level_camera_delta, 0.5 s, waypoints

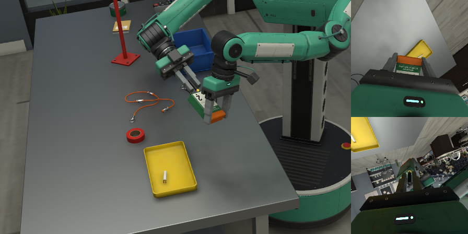R -36 844 1347, 53 46 -71, 84 -20 50, 16. L 22 891 1248, -22 96 -19, -66 -29 -69, 65. Camera 1077, -6 58 82, 99 11 0

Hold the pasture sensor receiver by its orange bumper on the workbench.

R499499500500499500484 L500499500500500500490
